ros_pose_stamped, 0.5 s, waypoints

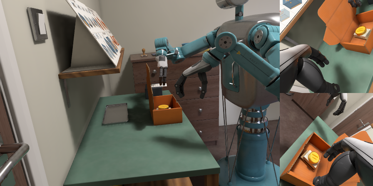R 510 1 921, 10 3 -100, 17 98 5, 56, tips 15 12 124, 21 82 125, 4 84 125. L 451 349 946, 7 1 -100, -91 42 -6, 59, tips 15 -12 125, 21 -84 126, 4 -88 125. Base. Camera 669 1129 1205, -3 -96 -28, -99 5 -9
right_pose: {position: {x: 0.5098, y: 0.0011, z: 0.9212}, orientation: {x: 0.089, y: 0.995, z: 0.019, w: 0.046}}
right_gripper: {position: 0.0561}
right_thumb: {thumb_x: 0.0154, thumb_y: 0.0120, thumb_z: 0.1245}
right_index: {index_x: 0.0212, index_y: 0.0825, index_z: 0.1253}
right_middle: {middle_x: 0.0041, middle_y: 0.0839, middle_z: 0.1254}
left_pose: {position: {x: 0.4507, y: 0.3493, z: 0.9460}, orientation: {x: -0.538, y: 0.842, z: -0.014, w: 0.034}}
left_gripper: {position: 0.0591}
left_thumb: {thumb_x: 0.0153, thumb_y: -0.0118, thumb_z: 0.1247}
left_index: {index_x: 0.0211, index_y: -0.0843, index_z: 0.1257}
left_middle: {middle_x: 0.0042, middle_y: -0.0875, middle_z: 0.1254}
base: {forward: 0.0000, left: 0.0000, turn_left: 0.000}

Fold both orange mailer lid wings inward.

right_pose: {position: {x: 0.5503, y: -0.0243, z: 0.9525}, orientation: {x: -0.086, y: 0.992, z: 0.036, w: 0.088}}
right_gripper: {position: 0.0593}
right_thumb: {thumb_x: 0.0155, thumb_y: 0.0094, thumb_z: 0.1245}
right_index: {index_x: 0.0213, index_y: 0.0840, index_z: 0.1253}
right_middle: {middle_x: 0.0041, middle_y: 0.0844, middle_z: 0.1255}
left_pose: {position: {x: 0.4763, y: 0.3227, z: 0.9488}, orientation: {x: -0.384, y: 0.921, z: -0.025, w: 0.063}}
left_gripper: {position: 0.0604}
left_thumb: {thumb_x: 0.0153, thumb_y: -0.0089, thumb_z: 0.1246}
left_index: {index_x: 0.0211, index_y: -0.0846, index_z: 0.1257}
left_middle: {middle_x: 0.0042, middle_y: -0.0841, middle_z: 0.1253}
base: {forward: 0.0002, left: 0.0000, turn_left: 0.000}
